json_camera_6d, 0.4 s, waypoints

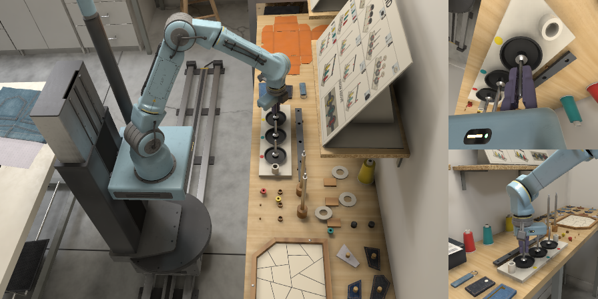R 189 -149 1527, 10 63 77, 72 -58 38, 7. Base. Camera 1169, -10 -63 -77
{"arm": {"position": [0.189, -0.149, 1.527], "rotation": [-0.685, -0.513, 0.517, 0.721, -0.578, 0.381], "gripper": 0.007}, "base": [0.000, 0.000, 0.000]}

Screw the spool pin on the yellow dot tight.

{"arm": {"position": [0.190, -0.146, 1.526], "rotation": [0.147, -0.779, 0.609, 0.984, 0.051, -0.173], "gripper": 0.000}, "base": [0.000, 0.000, 0.000]}
